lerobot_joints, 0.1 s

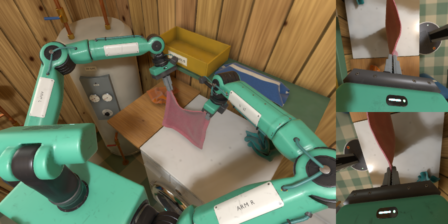R joints 141 44 -131 105 -52 72 -29, 555 -230 269, 5 17 -98, 96 -29 0, 3. L joints 123 15 -112 75 140 -76 110, 622 -18 304, -10 -33 -94, -86 50 -8, 2. Torso joints 588. Base. Camera 11 -306 899, 59 29 -75, 41 -91 -3
{"right_j1.pos": 140.8, "right_j2.pos": 43.9, "right_j3.pos": -130.6, "right_j4.pos": 105.0, "right_j5.pos": -52.3, "right_j6.pos": 72.1, "right_j7.pos": -28.7, "right_grip.pos": 2, "left_j1.pos": 123.1, "left_j2.pos": 15.2, "left_j3.pos": -111.9, "left_j4.pos": 75.1, "left_j5.pos": 140.5, "left_j6.pos": -76.1, "left_j7.pos": 109.7, "left_grip.pos": 2, "t1.pos": 587.5, "forward.pos": 0.0, "left.pos": 0.0, "turn_left.pos": 0.0}

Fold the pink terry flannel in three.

{"right_j1.pos": 138.8, "right_j2.pos": 42.5, "right_j3.pos": -127.1, "right_j4.pos": 102.0, "right_j5.pos": -54.8, "right_j6.pos": 78.8, "right_j7.pos": -27.5, "right_grip.pos": 0, "left_j1.pos": 122.6, "left_j2.pos": 15.1, "left_j3.pos": -113.2, "left_j4.pos": 75.2, "left_j5.pos": 141.7, "left_j6.pos": -74.2, "left_j7.pos": 115.0, "left_grip.pos": 1, "t1.pos": 587.9, "forward.pos": 0.0, "left.pos": 0.0, "turn_left.pos": 0.0}
